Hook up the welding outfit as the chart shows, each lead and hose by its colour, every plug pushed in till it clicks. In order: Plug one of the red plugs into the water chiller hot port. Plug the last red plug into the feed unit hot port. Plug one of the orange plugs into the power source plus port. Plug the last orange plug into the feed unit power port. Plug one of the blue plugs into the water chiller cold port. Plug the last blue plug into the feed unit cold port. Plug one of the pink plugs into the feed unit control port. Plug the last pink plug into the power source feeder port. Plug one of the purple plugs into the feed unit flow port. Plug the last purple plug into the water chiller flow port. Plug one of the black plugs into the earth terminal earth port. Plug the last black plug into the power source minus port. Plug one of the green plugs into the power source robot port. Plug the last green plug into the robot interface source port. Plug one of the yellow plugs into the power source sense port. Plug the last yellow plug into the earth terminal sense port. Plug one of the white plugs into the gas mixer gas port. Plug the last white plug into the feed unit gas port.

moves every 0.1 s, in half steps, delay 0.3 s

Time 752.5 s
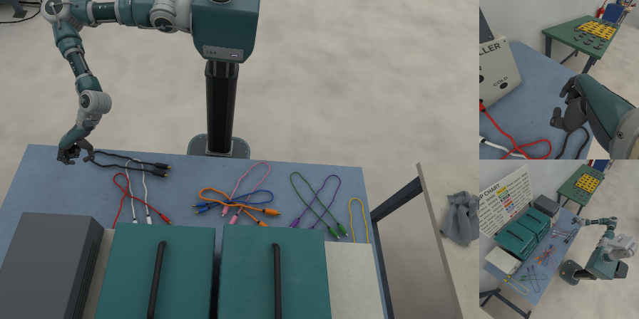C560 R386740376514589456404500471014t517527607i517567608m506543574r490540566l479539560e373665474

R420486553502478499500
R439490545502482499500e513464531
R468494526501488502500e504494526
hold
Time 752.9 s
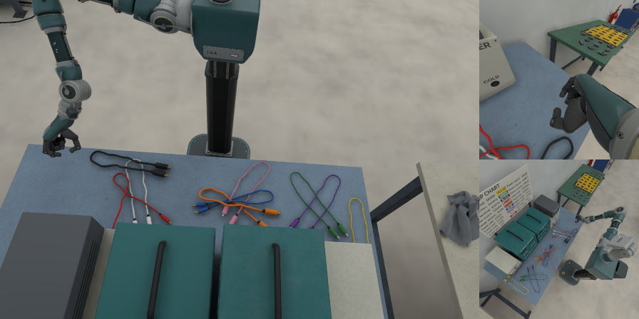C560 R371738385520589459410500457014t517526606i517567608m506543575r490540566l479539560e377637473

hold
hold
hold
hold
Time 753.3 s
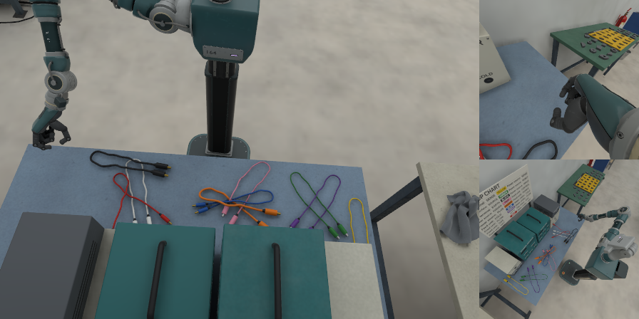C560 R367738388522589461412500452014t517526606i517567608m506543575r490540566l479539560e378635476

B500502504
B499508515
B497517532
B495525548
B493531560
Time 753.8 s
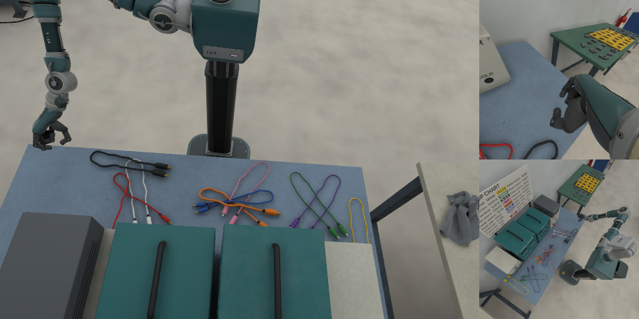C560 R368738387522589461413500452014t517526606i517567608m506543575r490540566l479539560e379635474

R504498501 B492535568
B492537571
B492536569
B493532562
